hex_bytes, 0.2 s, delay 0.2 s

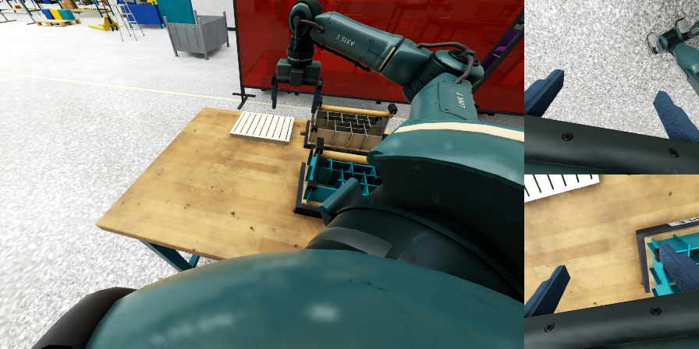R 98 274 533, 0 100 0, 97 0 -23, 110. L -494 245 -149, 0 100 1, 100 0 3, 110. Base. Head -41 48. Camera 508, 0 74 67, 100 0 0

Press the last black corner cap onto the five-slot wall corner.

76979879980080080000D800800800800800800000800800800800800
